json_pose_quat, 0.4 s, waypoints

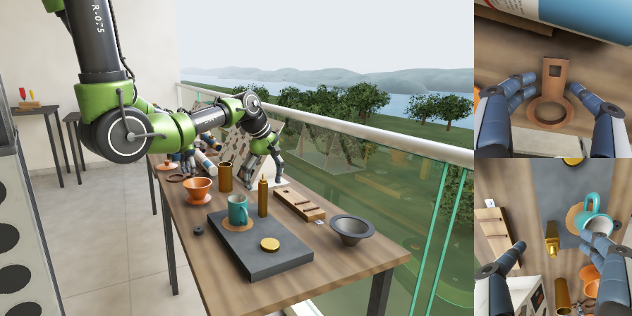R 495 -172 146, -3 0 -100, -97 22 3, 84, tips 0 -52 146, 12 50 147, -12 50 147. L 500 338 17, 0 0 -100, -9 -100 0, 53, tips 0 36 146, 12 -34 146, -12 -34 146. Base. Camera -18 -744 471, 56 77 -31, 80 -59 -1
{"right": {"position": [0.495, -0.172, 0.146], "rotation": [0.012, 0.624, -0.781, -0.009], "gripper": 0.084, "thumb": [0.000, -0.052, 0.146], "index": [0.012, 0.050, 0.147], "middle": [-0.012, 0.050, 0.147]}, "left": {"position": [0.500, 0.338, 0.017], "rotation": [0.000, 0.999, -0.043, 0.000], "gripper": 0.053, "thumb": [0.000, 0.036, 0.146], "index": [0.012, -0.034, 0.146], "middle": [-0.012, -0.034, 0.146]}, "base": [0.000, 0.000, 0.000]}

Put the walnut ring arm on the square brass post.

{"right": {"position": [0.500, -0.216, 0.194], "rotation": [0.011, 0.596, -0.803, -0.010], "gripper": 0.126, "thumb": [0.000, -0.075, 0.146], "index": [0.012, 0.074, 0.147], "middle": [-0.012, 0.073, 0.146]}, "left": {"position": [0.500, 0.338, 0.016], "gripper": 0.054, "thumb": [0.000, 0.036, 0.145], "index": [0.012, -0.035, 0.146], "middle": [-0.012, -0.035, 0.146]}}
